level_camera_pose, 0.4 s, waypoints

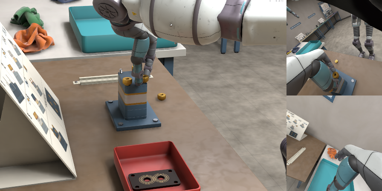R 57 140 1794, 0 100 0, -99 0 -13, 119, tips 21 -14 152, 30 130 154, 6 130 155. L 2 451 1157, 0 100 -1, -36 -1 -93, 15, tips 21 -33 153, 23 -82 154, 9 -55 84. Camera 585, 0 40 92, 100 -1 0
R514535699500600500401500487119t500500500i500500500m500500500 L501613539500600499464499407015t500500500i500500500m500500500

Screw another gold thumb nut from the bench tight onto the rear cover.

L501613539500600500521500402016i500499500m499499506
